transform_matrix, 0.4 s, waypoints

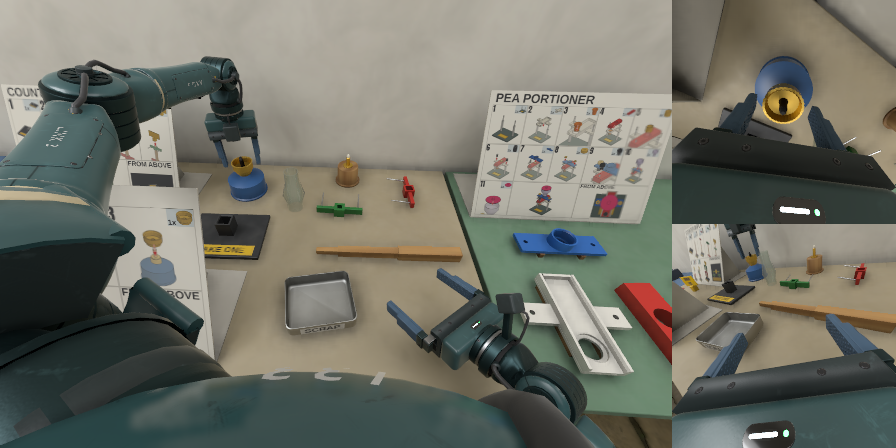R 396 59 78, 40 88 -24, 91 -42 0, 110. L 504 593 103, -1 1 -100, 71 -71 -1, 72. Base. Head 32 46. Camera 98 43 515, 59 37 -72, 53 -84 0
right matrix: 0.096 0.910 0.404 0.396 0.218 -0.415 0.883 0.059 0.971 0.003 -0.238 0.078; gripper: 0.110
left matrix: 0.708 0.706 -0.008 0.504 0.706 -0.708 0.006 0.593 -0.001 -0.010 -1.000 0.103; gripper: 0.072
base: 0.000 0.000 0.000
head: 0.564 0.797

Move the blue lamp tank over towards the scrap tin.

right matrix: 0.096 0.910 0.404 0.396 0.217 -0.415 0.883 0.059 0.971 0.003 -0.237 0.078
left matrix: 0.709 0.706 -0.006 0.504 0.706 -0.709 0.007 0.594 0.001 -0.009 -1.000 0.091; gripper: 0.044
head: 0.562 0.796
